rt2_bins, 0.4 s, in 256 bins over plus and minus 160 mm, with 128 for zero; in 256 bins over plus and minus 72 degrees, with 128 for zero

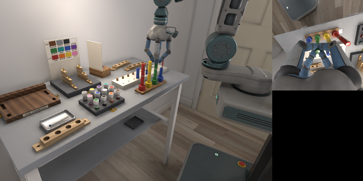R 473 94 140, 0 0 -100, 95 30 0, 9, tips 0 -14 157, 14 0 157, 0 15 157, -15 0 157. Base. Camera 173 850 408, 41 -77 -48, -87 -49 4

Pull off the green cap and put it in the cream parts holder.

0 128 128 135 128 128 128 255 128 128 128 128 128 128 128 128 128 128 128 128 128 128 128
